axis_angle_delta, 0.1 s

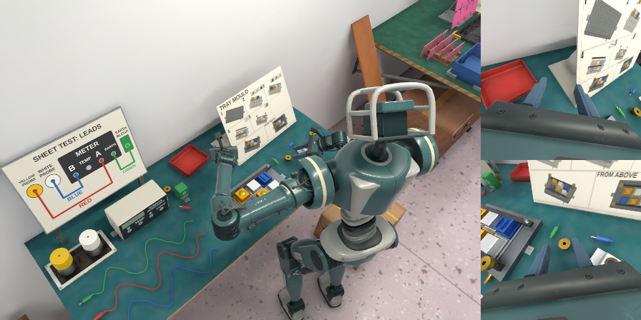R 375 67 72, 43 65 -63, 84 -55 0, 41. L 449 393 140, 79 -22 -57, -26 -97 2, 53. Base. Camera -563 754 1362, 58 -26 -77, -35 -93 4

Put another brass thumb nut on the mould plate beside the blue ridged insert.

right position: 0.2 0.3 -0.4; rotation: -0.06 -0.24 0.97 0.1
left position: 0.0 0.0 0.0
base: 0.0 0.0 0.0
